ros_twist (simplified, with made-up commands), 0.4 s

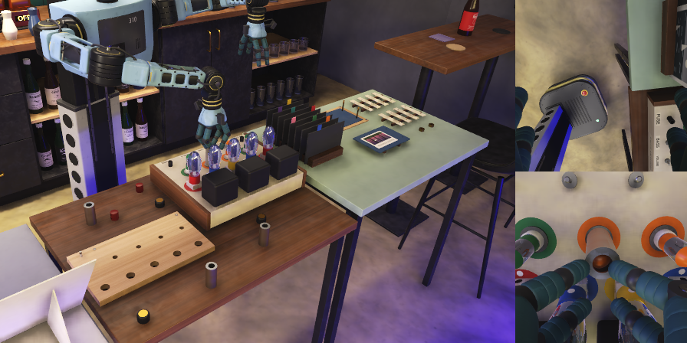R 517 -10 153, 7 -1 -100, 25 97 1, 14, tips 19 -16 131, 19 13 129, -19 16 131, -19 -16 131. L 370 400 305, 0 0 -100, 93 -37 0, 112, tips 19 66 131, 19 -66 131, -19 -66 131, -19 66 131. Base. Camera 1388 -1096 952, -45 71 -54, 82 57 7

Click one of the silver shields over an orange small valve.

right_twist: {linear: {x: -0.001, y: 0.000, z: -0.012}, angular: {x: 0.00, y: 0.00, z: 0.00}}
right_gripper: {position: 0.020}
right_thumb: {thumb_x: 0.000, thumb_y: 0.000, thumb_z: 0.000}
right_index: {index_x: 0.000, index_y: 0.004, index_z: 0.004}
right_middle: {middle_x: 0.000, middle_y: 0.000, middle_z: 0.000}
right_ring: {ring_x: 0.000, ring_y: 0.000, ring_z: 0.000}
left_twist: {linear: {x: -0.001, y: 0.000, z: 0.000}, angular: {x: 0.00, y: 0.00, z: 0.00}}
left_gripper: {position: 0.112}
left_thumb: {thumb_x: 0.000, thumb_y: 0.000, thumb_z: 0.000}
left_index: {index_x: 0.000, index_y: 0.000, index_z: 0.000}
left_middle: {middle_x: 0.000, middle_y: 0.000, middle_z: 0.000}
left_ring: {ring_x: 0.000, ring_y: 0.000, ring_z: 0.000}
cmd_vel: {linear: {x: 0.000, y: 0.000}, angular: {z: 0.000}}
